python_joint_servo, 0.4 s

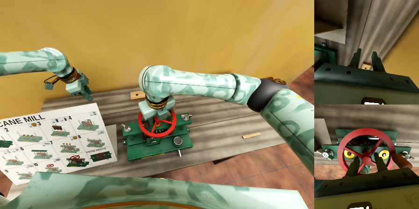R joints 74 10 -84 108 112 -122 -74, 352 19 192, 1 0 -100, 50 -86 1, 43. L joints 102 60 -121 93 116 -68 -21, 481 359 152, 5 -13 -99, 93 36 0, 32. Torso joints 376. Base. Camera 125 5 621, 57 4 -82, 6 -100 0
right.servo_j([1.299, 0.181, -1.462, 1.883, 1.957, -2.124, -1.283])
right.gripper.move(0.043)
left.servo_j([1.778, 1.041, -2.114, 1.622, 2.032, -1.188, -0.369])
left.gripper.move(0.032)
torso.move(0.376)
base.move(0.000, 0.000, 0.000)

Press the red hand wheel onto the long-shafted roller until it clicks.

right.servo_j([1.325, 0.180, -1.462, 1.892, 1.986, -2.127, -1.269])
left.servo_j([1.777, 1.041, -2.114, 1.621, 2.032, -1.187, -0.370])
